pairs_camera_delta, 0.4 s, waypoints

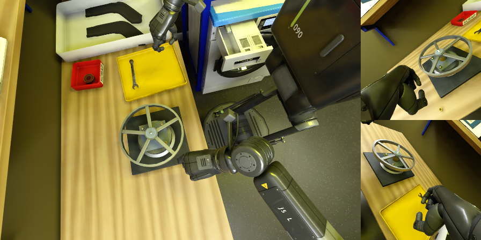R -53 -282 643, 6 31 95, -79 60 -15, 13, tips 17 27 106, 18 67 108, 6 44 74, -10 40 66, -21 39 60. L 43 128 536, -2 27 96, 99 -14 6, 3, tips 18 -33 105, 19 -59 106, 6 -43 73, -10 -40 66, -21 -39 59. Base. Camera 710, -6 -31 -95

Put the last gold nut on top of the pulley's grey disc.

R: position x=+0 y=+0 z=+0 rotation rx=+0.1 ry=+0.0 rz=+0.7 grip=+1 thumb thumb_x=+0 thumb_y=+0 thumb_z=+0 index index_x=+0 index_y=+0 index_z=+0 middle middle_x=+0 middle_y=+0 middle_z=+0 little little_x=+0 little_y=+0 little_z=+0 | L: position x=+30 y=+30 z=+41 rotation rx=-0.7 ry=+0.5 rz=+0.2 grip=+6 thumb thumb_x=+0 thumb_y=+4 thumb_z=+2 index index_x=-1 index_y=-6 index_z=+2 middle middle_x=+0 middle_y=+0 middle_z=+2 ring ring_x=+0 ring_y=-1 ring_z=+1 little little_x=+0 little_y=-1 little_z=+1 | base forward=+0 left=+0 turn_left=+0.0
